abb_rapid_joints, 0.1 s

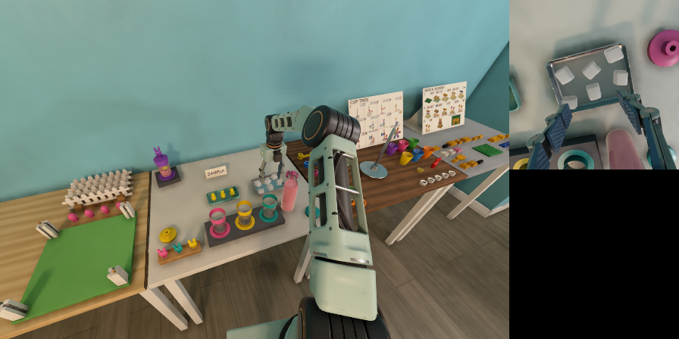R joints 19 62 27 64 -27 60 -5, 666 -61 88, 0 0 -100, 24 -97 0, 76. Torso joints 376. Base. Camera 3 122 739, 74 -12 -66, -16 -99 0
MoveAbsJ [19.1,61.7,26.7,63.7,-26.9,60.4,-5.3], vmax, fine, tool0;
g_MoveTo 76.0;
Set_torso [375.5];
Set_base [0.0,0.0,0.0];

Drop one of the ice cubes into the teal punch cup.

MoveAbsJ [19.0,62.0,26.3,64.5,-27.3,58.9,-5.0], vmax, fine, tool0;
Set_base [0.0,0.2,0.0];
